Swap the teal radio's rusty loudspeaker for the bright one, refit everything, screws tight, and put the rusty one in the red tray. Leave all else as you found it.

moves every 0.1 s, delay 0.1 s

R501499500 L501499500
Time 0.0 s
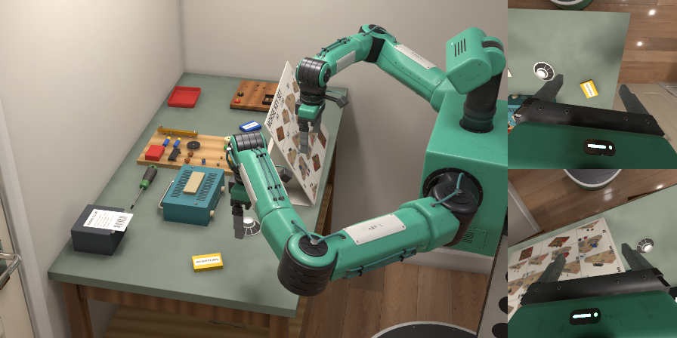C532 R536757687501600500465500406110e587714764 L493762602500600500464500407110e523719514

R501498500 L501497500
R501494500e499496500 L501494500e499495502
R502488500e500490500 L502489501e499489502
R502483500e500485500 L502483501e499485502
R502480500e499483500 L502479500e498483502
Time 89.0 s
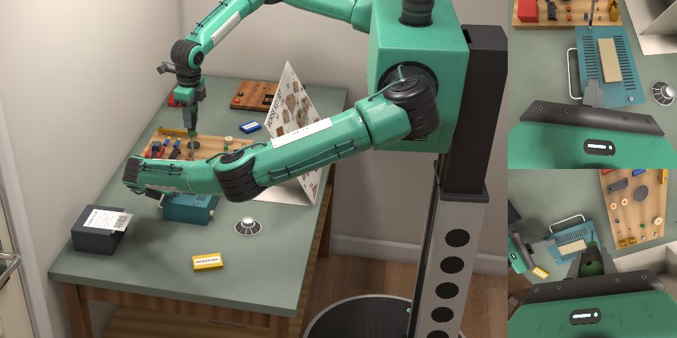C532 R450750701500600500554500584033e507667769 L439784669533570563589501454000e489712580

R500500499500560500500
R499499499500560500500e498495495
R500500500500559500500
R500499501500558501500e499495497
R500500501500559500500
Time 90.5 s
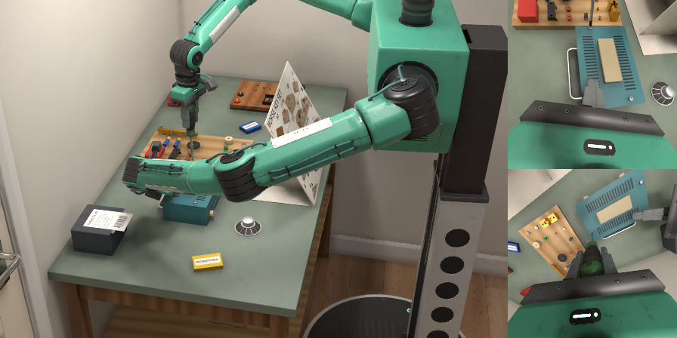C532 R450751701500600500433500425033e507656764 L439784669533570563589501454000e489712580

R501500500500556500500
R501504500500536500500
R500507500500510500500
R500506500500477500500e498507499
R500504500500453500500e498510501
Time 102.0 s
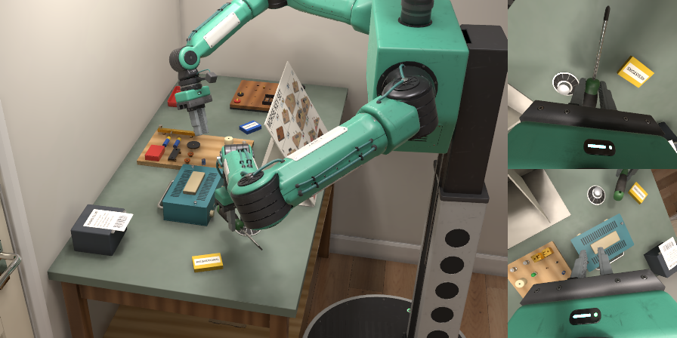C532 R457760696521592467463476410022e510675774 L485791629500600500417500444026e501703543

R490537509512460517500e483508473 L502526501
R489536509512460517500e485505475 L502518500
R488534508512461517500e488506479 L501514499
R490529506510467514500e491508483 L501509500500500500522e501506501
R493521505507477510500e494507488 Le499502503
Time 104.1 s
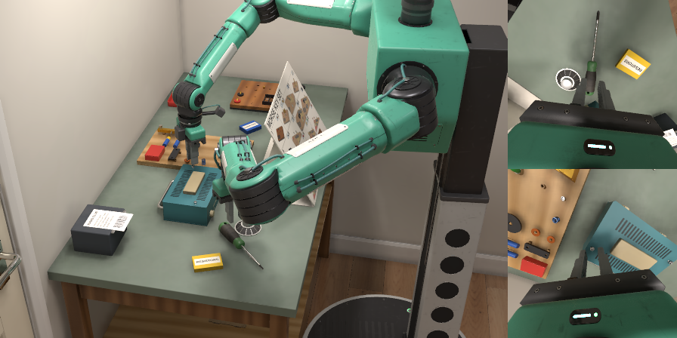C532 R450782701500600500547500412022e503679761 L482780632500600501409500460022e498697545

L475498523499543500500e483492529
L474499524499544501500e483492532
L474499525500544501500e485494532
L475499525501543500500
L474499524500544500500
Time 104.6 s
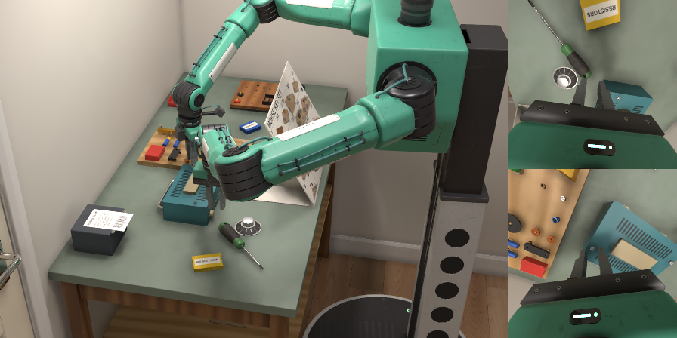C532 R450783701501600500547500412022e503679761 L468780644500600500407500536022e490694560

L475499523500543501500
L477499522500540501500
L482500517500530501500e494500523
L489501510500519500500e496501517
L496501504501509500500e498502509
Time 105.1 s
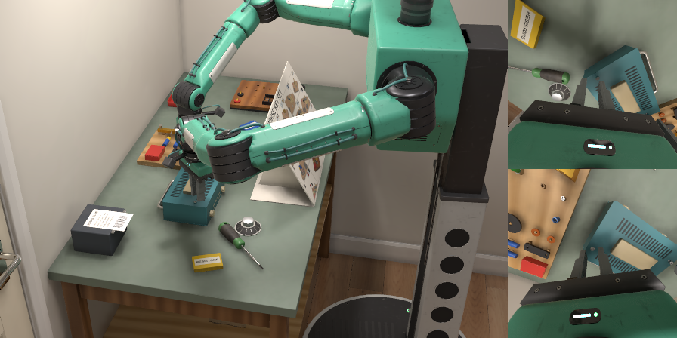C532 R450783701501600500547500412022e503679761 L456780655500600500449500586022e486693573

hold
L501499499500500501500
L501499499
hold
hold
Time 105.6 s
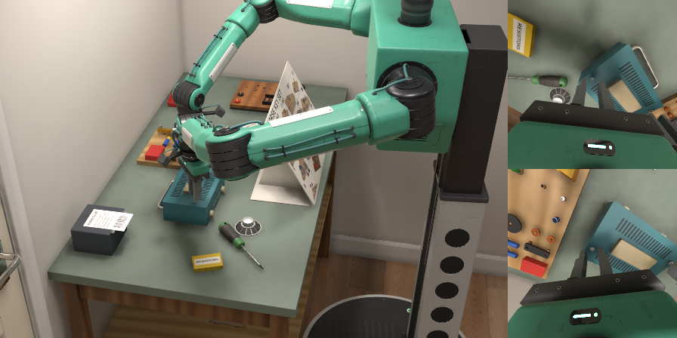C532 R450783701500600500547500412022e503679761 L455780656500600500454500589022e486693573

hold
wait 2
R502504500 L501505500
R502509500 L501511499
R502511500 L500514499
R502510500500500501478 L500512499500500500478
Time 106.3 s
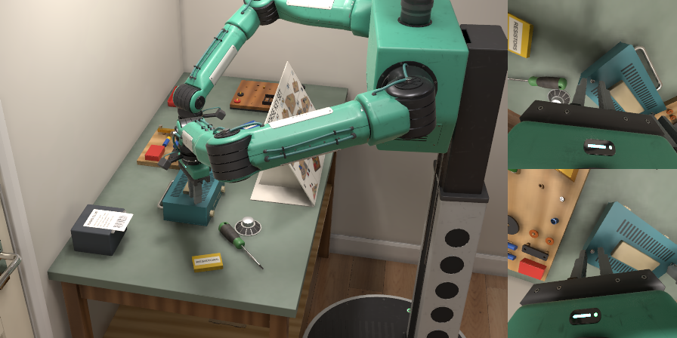C532 R450786701501600500547500412022e503682761 L455784656500600500454500589022e486696574

L501507500
R501501500
hold
R501499499500497500500 L501499500500497500500
R501499500500481500500 L501498500500481500500
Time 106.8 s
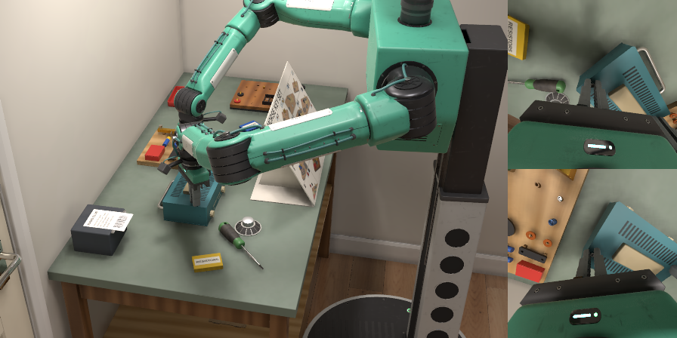C532 R450787701500600500548500412008e503683761 L455786656500600500452500588008e486697574

R501498500500463500500e499502498 L501498500500463500500e501503500
R501498500500455500500 L501498500500455500500
R501498500501456500500 L501498500500456500500
R501497500500472500500 L501496500500472500500
R501494499e499497498 L501494500
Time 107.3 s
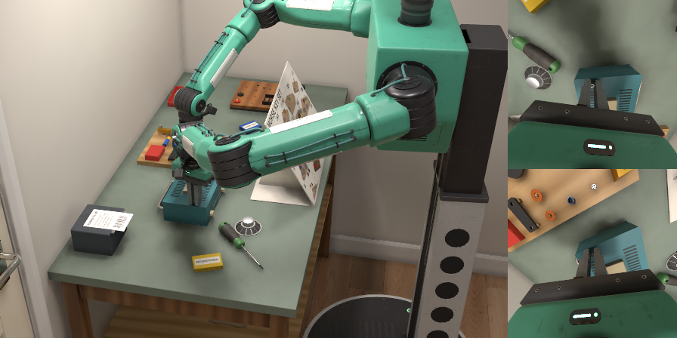C532 R450787701500600500592500461008e503683762 L455785656500600500408500540008e487699574

Re499497498
Le499498502
R502499500501500500500
hold
hold
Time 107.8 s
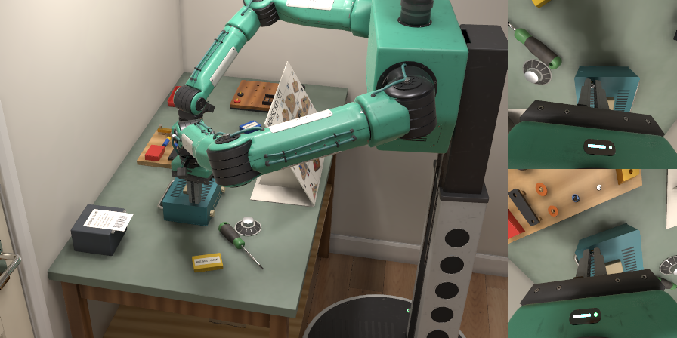C532 R450786701500600500592500462008e503682761 L455785656500600500408501539008e487698574

R501499500
R501498500500500500507 L501497499500500501507
R502492503 L502491497
R503485508 L503485491
R507487522500503500500 L506487477500503500500
R511493536500505500500 L510493462500506499500
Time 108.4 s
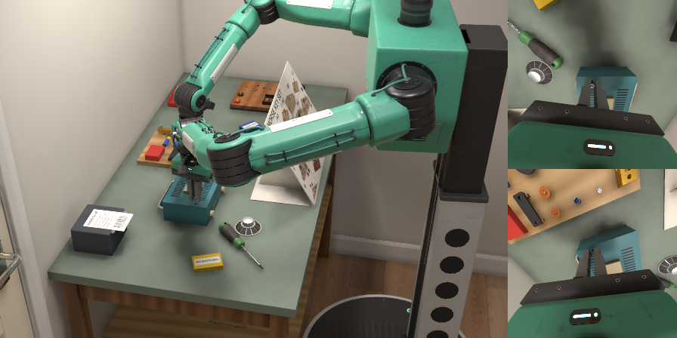C532 R451782704500600500592500462008e505679766 L455781653499600500408500539008e488695568

R514497545499506500500e519495532 L512498452500508499500e513493458
R515498549500506500500e521494532 L513499448500508500500e516492456
R515499551500506500500e523496532 L513499447500508500500e519493456
R515500550500506500500e524499531 L514499447500508500500e522495457
R515499551500506500500e526499530 L513499446500508500500e524495459
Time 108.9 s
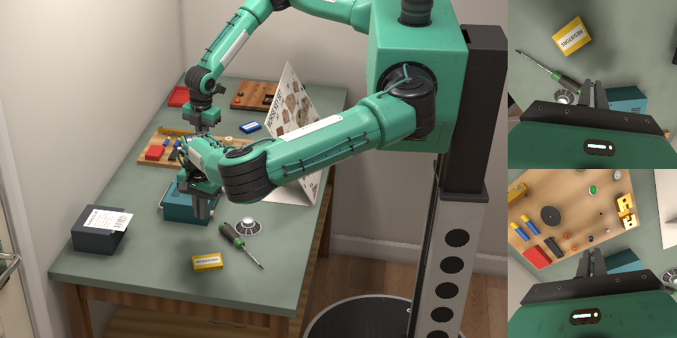C532 R458781729500600500587500451008e518676785 L462780627500600500415500552008e498691543

R515499550500506500500e526499527 L513500447500508500500e526492460
R515499551500506500500e529506528 L513500447500508500500
R515499551501506500500e531510528 L513501449500508500500
R515500551501507500500 L511507456499507500500
R514499550500506500500 L509516467499505500500
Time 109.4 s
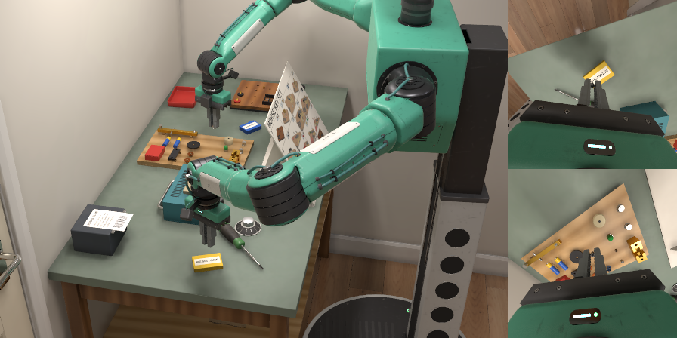C532 R465781756500600500581500442008e535678800 L468781599499600501423499564008e513688524

R514500551500506500500 L504531481
R514502549500506500500e523501514 L501541493
R511510539500505500500 L501537499
R508519528500504500500 L501526500
R505532513 L501517500
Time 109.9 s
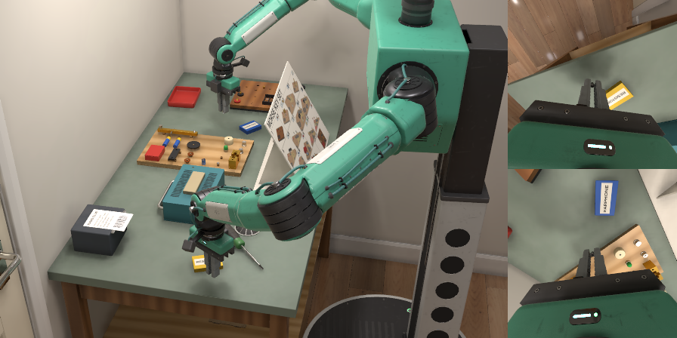C532 R471784781500600500575500434008e546680808 L470797592500600500425500567008e514695525

R502539504 L501512500
R501534499
R500523499e488511492
R501515499
R501510499
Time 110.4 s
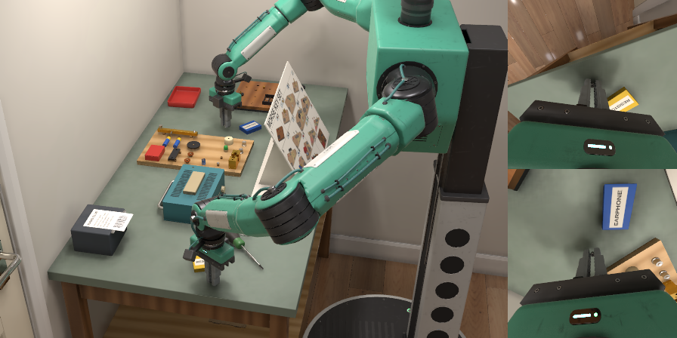C532 R471801783500600500574500433008e541687804 L470802592500600500425500566008e513697525

R501505500
hold
L501500500
hold
hold
hold
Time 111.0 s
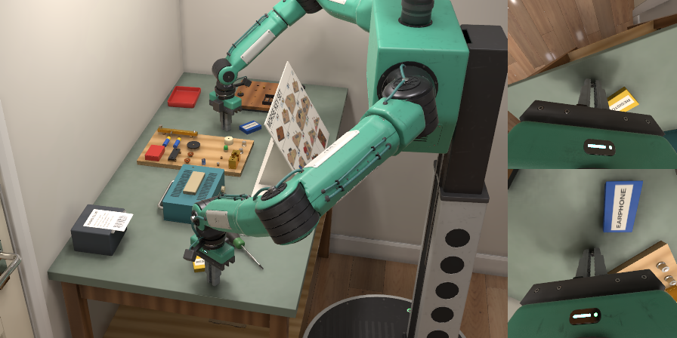C532 R471803783500600500574500433008e541688804 L470802592500600500425500566008e513697525

hold
L501500499
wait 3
R501500499500500500514 L501501500500501500514
hold
L501501500500500500500
hold
hold
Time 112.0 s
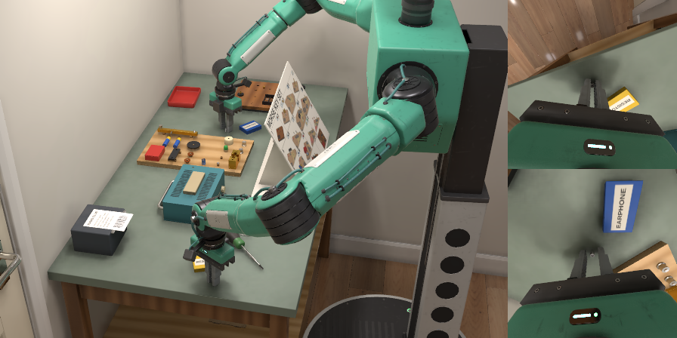C532 R472803783500600500574500433022e541688804 L470802592500600500426500567008e513697525

hold
hold
hold
R501494500 L501494500
R501486500 L501486499
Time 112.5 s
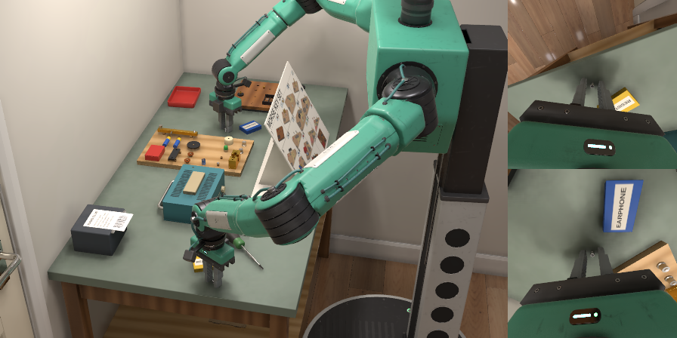C532 R472803783500600500574500433022e541688804 L470802592500600500426500567022e513697525

R501473500 L500473499e501486496
R502460500 L501460500e503480493
R501451498 L500455505500499500538e502480494
R501450496 L499460514500498500500e495485502
R500458490499507497500 L495472527500495499500
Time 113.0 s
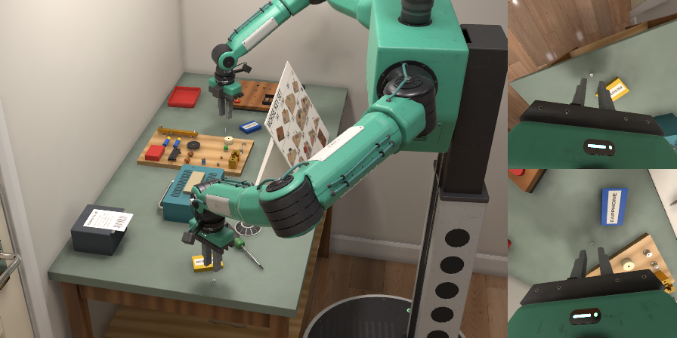C532 R471785782499600500574500433022e548679808 L470785594499600500425499566032e514688523

R500470480496520492500 L492485542500493499500
R498481470493531488500e480495489 L490495550500492500500
R497487462492537486500e475498486 L491498552500491500500
R498488458492539485500e477500486 L491497551500491500500
R499487455492540484500e480501487 L492496552501491500500
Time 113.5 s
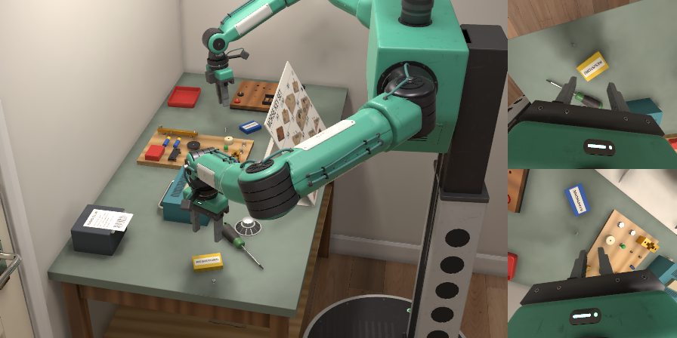C532 R470772768515598487533482407022e540676804 L465779617500600500416500555060e500690540

R497486455491540485500e483504489 L492496551501491500500
R496487456491540485500e487504491 L491496551500492501500
R496488457492540485500e490505493 L492497551500492501500
R494487456492541485500e494504495 L491497553500491500500
R494486456491541485500e495504498 L491497551500491500500
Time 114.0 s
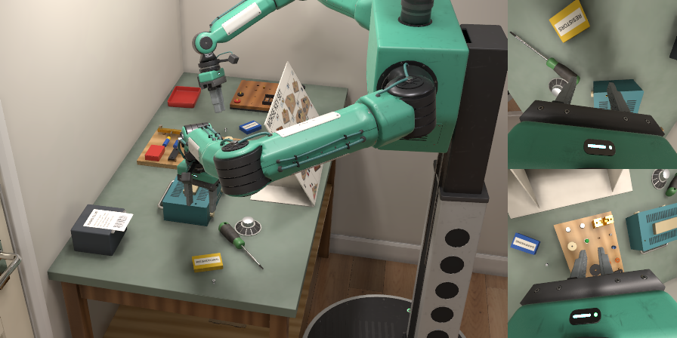C532 R468766745521588458455471416022e535677800 L459777645500600500409500541060e488693564

R493486456491541485500e496501498 L491496551501492500500
R493487456491540485500e498500499 L492496550501492501500
R492487456491540485500 L492497548500491501500
R492487458492540485500 L493497541500493500500
R491488460493539486500e500500500 L495498530501495500500
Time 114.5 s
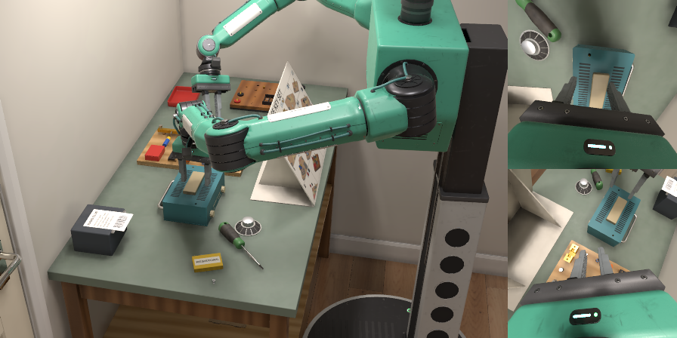C532 R464759722504576435405483475022e535676800 L454776672500600500403500526060e484696589

R493489465493534488500e497498498 L498498517501497501500e501505514
R495491475495524491500e496497497 L500499505e500501508
R497494484497515495500e497499497 Le500498504
L501499499500500500500
hold
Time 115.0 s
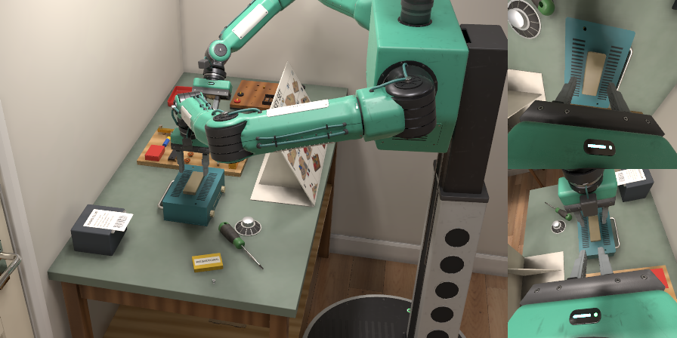C532 R461755708485571431402500522022e534674800 L453776679500600500402500522060e484696594

R501499500500500500500
hold
hold
hold
hold
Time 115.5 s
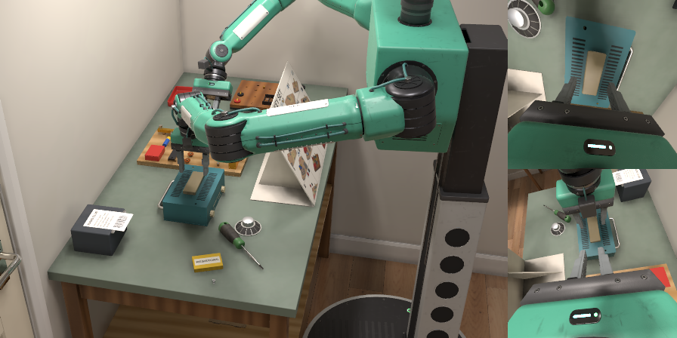C532 R461755709485571431402500522022e534674800 L453776679500600500402500522060e484696594

R501499498 L500499498
L500499497
hold
hold
hold
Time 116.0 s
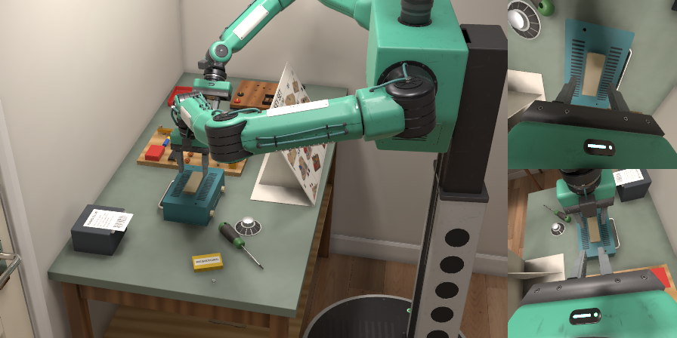C532 R461755708485571431402500522022e534674800 L452776679500600500402500522060e484696593

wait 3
L501505499
L501511499
L502515499
L502516500
L501516499
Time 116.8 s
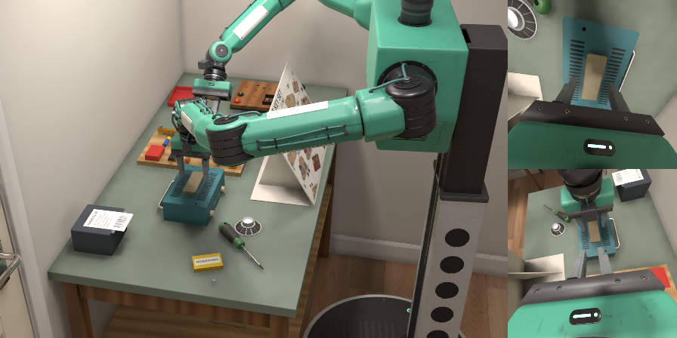C532 R461755708485571431402500522022e534674800 L453782679500600500402500522060e485700595

L501513499
L501507499
hold
hold
L501499498500499500460
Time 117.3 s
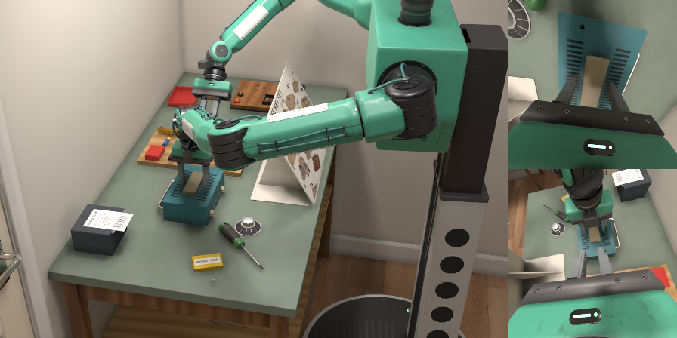C532 R461755708485571431402500522022e534674800 L453786679500600500402500522060e485702595

L501499498500499500460
L501499499500500500460
L501499499500500500462
L501498499
L501496499
L501494499
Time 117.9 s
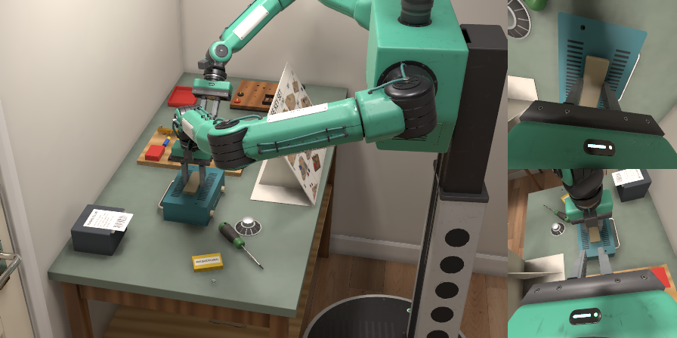C532 R461755708485571431402500522022e534674800 L453786679500600500402500521037e485702595

L501493499
R501498498 L501492499
hold
hold
hold
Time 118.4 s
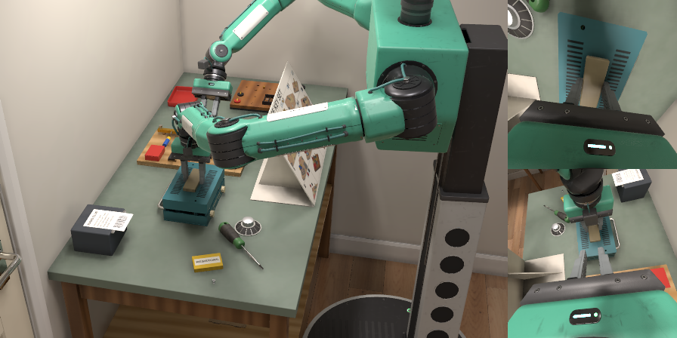C532 R461755708485571431402500522022e534674800 L453783679500600500402500521037e485701595

L501489499
L501479498e497487499
L498472489
L494473478
L489482463
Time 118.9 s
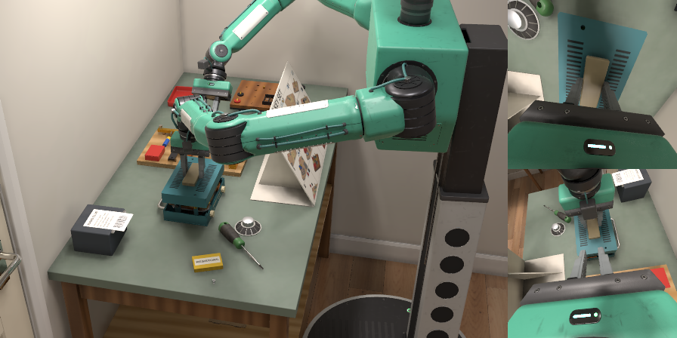C532 R461755708485571431402500522022e534674800 L452775676500600500402500521037e484694589

L485492451
L484499445e505496460
R501500498500500500478 L484500446e506495463
R500503494 L485499447e508496464
R498506487 L484498446e509498466
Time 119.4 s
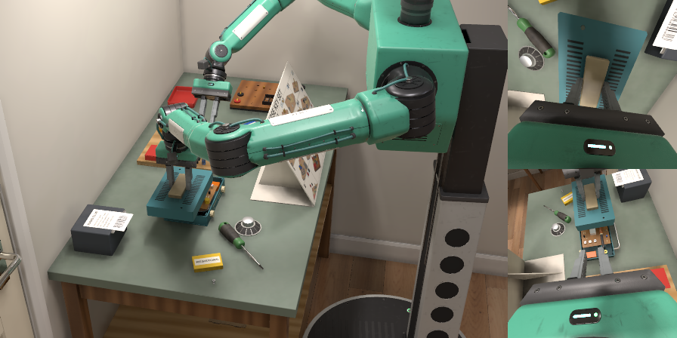C532 R460755708485571431402500522010e533675799 L444772650500600500402500521037e487692568

R496512476 L483498446e510498468
R494518467 L484501447500499500500e511499470
R492521462 L487509455e508504480
R491521460 L490518466
R492523459 L495532481
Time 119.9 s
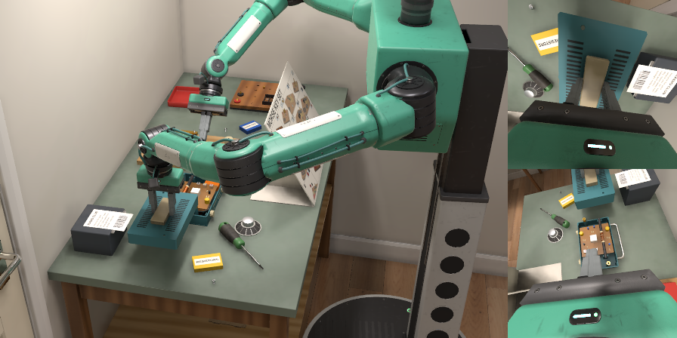C532 R457764692485571431402500521000e520679787 L435775624501600501402500521037e492692554

R492522461 L500541495499500501500
R493524466 L502536501
R495525473 L502523501
R498522484 L501514500e499507507
R500516494 L502511500500500500523e498506508
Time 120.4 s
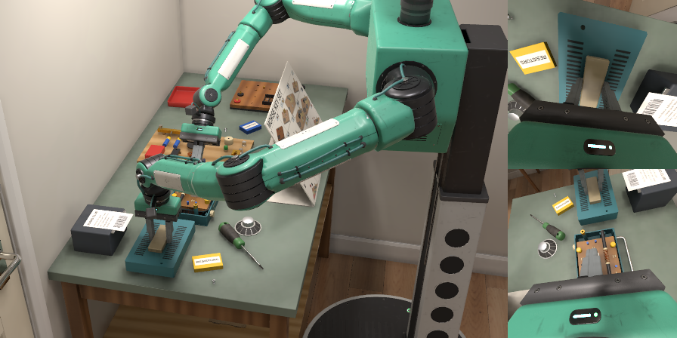C532 R453778674485571431402500521000e510689773 L434792621500600500402500520037e493701557

R501509500 L501505501e499504506
hold
hold
R502499500
hold
hold
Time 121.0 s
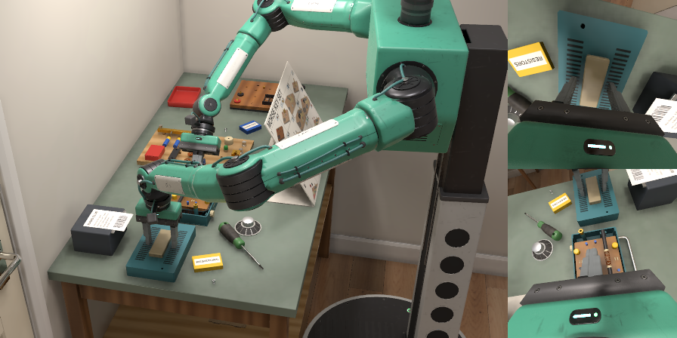C532 R453781674485571431402500522000e510691773 L434795621500600500402500520060e493702558

hold
hold
hold
R501499501 L502499501
R501499502
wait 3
L501491500
